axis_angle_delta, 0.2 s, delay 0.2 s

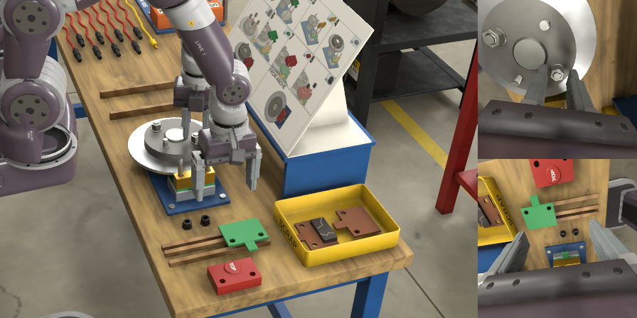R 375 -280 161, 0 0 -100, -100 4 0, 94. L 420 -22 108, 0 1 -100, 90 -43 0, 31. Base. Camera -112 -1325 1070, 35 72 -59, 91 -40 6

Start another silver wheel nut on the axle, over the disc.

right position: 0.0 0.0 0.0
left position: -1.6 5.3 3.3; rotation: 0.00 -0.01 1.00 32.3
base: 0.0 0.0 0.0
